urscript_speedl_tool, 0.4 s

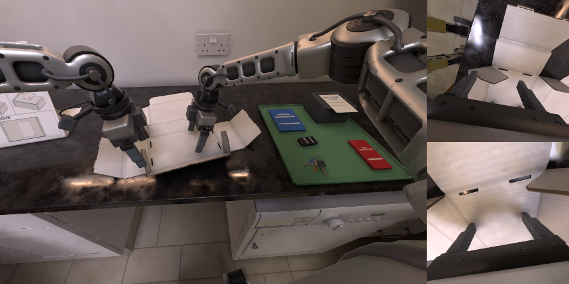R -64 378 390, -30 95 -10, 31 0 -95, 100. L -190 312 280, 9 100 2, -31 0 95, 87. Base. Head -15 46. Camera 395, 0 72 70, 100 0 0

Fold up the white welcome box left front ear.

speedl(in_tool([0.000, 0.000, 0.000, 0.00, 0.00, 0.00]), a=5) # right
rq_move(24) # right
speedl(in_tool([-0.082, -0.028, -0.018, -0.12, -0.04, 0.03]), a=5) # left
rq_move(74) # left
set_base([0.000, 0.000, 0.000])
set_head([0.00, 0.00])
